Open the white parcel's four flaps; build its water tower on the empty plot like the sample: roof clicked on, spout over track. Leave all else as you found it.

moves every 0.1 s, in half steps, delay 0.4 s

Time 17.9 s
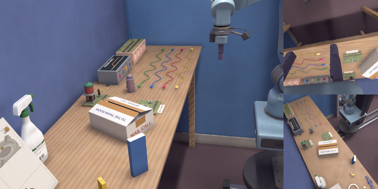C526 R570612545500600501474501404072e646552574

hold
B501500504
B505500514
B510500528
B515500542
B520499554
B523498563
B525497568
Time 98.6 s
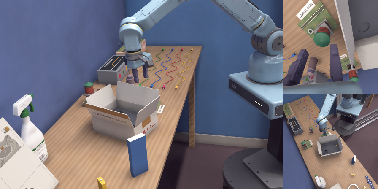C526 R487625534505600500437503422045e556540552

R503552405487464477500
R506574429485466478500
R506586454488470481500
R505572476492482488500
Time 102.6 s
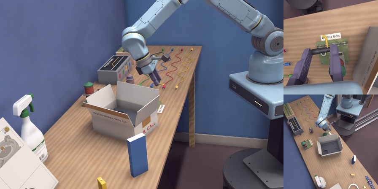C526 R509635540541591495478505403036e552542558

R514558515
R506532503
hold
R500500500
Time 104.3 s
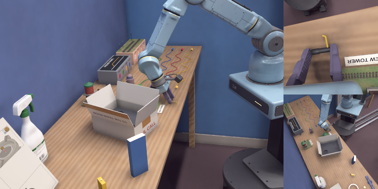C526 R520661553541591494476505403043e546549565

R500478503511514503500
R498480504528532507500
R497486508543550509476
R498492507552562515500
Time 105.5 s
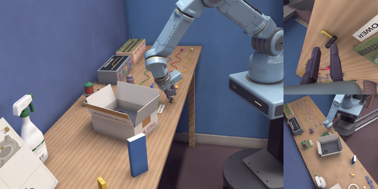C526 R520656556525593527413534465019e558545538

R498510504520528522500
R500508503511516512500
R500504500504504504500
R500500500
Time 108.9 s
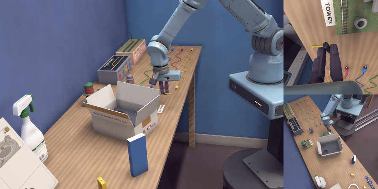C526 R511650554503599487402505520009e561538545

R459494497430496515500
R460500498430498515500
R472512502446500512500
R484520504464502508500
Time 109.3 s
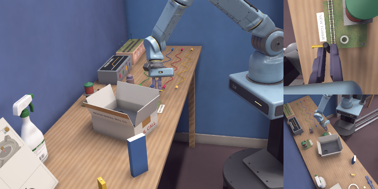C526 R503648553495581441401504515009e552541566

R493516501483500505500
hold
hold
hold
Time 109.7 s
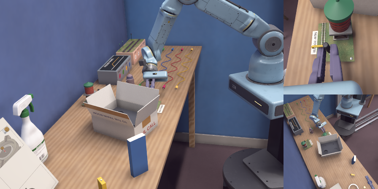C526 R497649553489553416401501513009e544550583

hold
hold
R500502500
R501506499499502499500
R501508499
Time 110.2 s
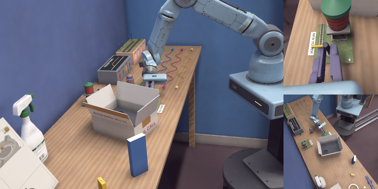C526 R497651553489549414401500513009e542555587

R503508500
R503508500
R503508500500502500500
R500508500
R500508500
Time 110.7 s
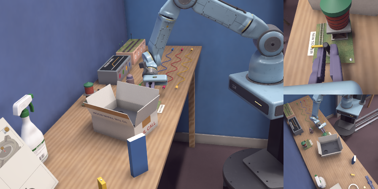C526 R497652553488549413401501514009e541556587

R500510500
R500510500
R500510500
R500510500
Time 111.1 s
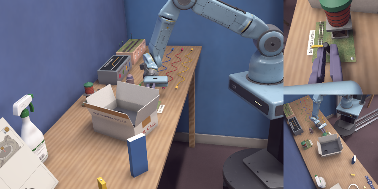C526 R497654553488549414401501515009e541556587

R500508500
hold
hold
R500500500
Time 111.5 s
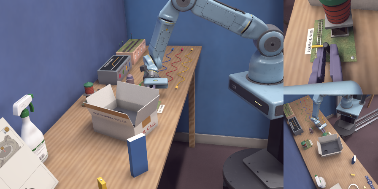C526 R498656553488549414401501515009e540558587

hold
hold
hold
R500500500500500500510
R500500500500500500505
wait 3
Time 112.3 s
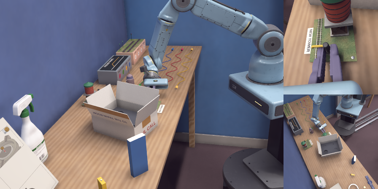C526 R498656552488549414401501515010e540558587

R499500501
R498498504
R499494517
R503486527
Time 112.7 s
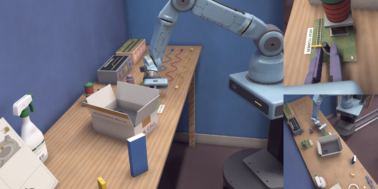C526 R498656553488549414401501515014e540558587

R507476531
R511462530500500500540
R514444525500500500540
R518430519500500500540
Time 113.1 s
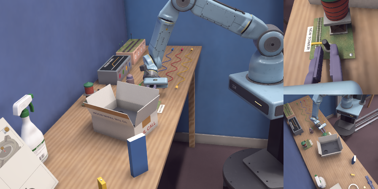C526 R497655555488549414401501515014e540558588

R519426518500498500540
R518432516500498500535
R514450512
R508468506
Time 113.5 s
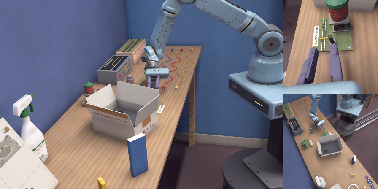C526 R501643561487549414401501515037e547548591

R503486503
hold
hold
R500500500
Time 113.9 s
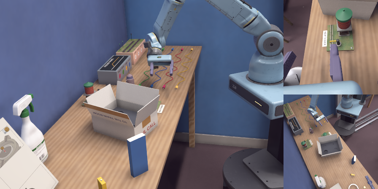C526 R503633564488549414401501514072e553541592

hold
hold
hold
hold
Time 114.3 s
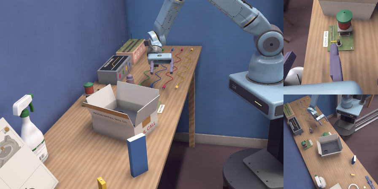C526 R504631564488549413401501514072e554540592

hold
hold
hold
hold
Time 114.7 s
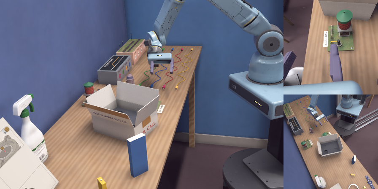C526 R504631564488549413401501514072e554540592

done
